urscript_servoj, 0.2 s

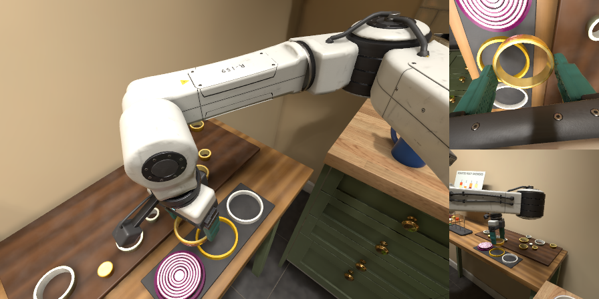R joints 44 91 -96 117 -97 90 -38, 707 57 72, 5 -13 -99, 94 35 0, 75. Torso joints 383. Base. Camera 507 144 459, 56 -45 -69, -63 -78 0
servoj([0.7743, 1.5831, -1.6786, 2.0359, -1.6984, 1.5791, -0.6600])
rq_move(52)
set_torso([0.383])
set_base([0.000, 0.000, 0.0000])

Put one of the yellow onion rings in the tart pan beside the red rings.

servoj([0.8550, 1.5573, -1.6936, 2.0997, -1.7159, 1.5936, -0.5133])
rq_move(60)
set_base([0.000, 0.000, -0.0001])
